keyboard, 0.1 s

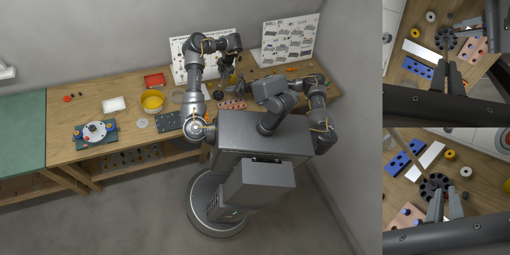R 295 1172 930, -68 64 37, 48 0 87, 10. L 241 1047 925, 0 100 0, 52 0 -85, 7. Base. Camera 1244, 4 88 48, 100 -4 0

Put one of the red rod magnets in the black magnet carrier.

R> a9 f1 w4 x3 L> x6
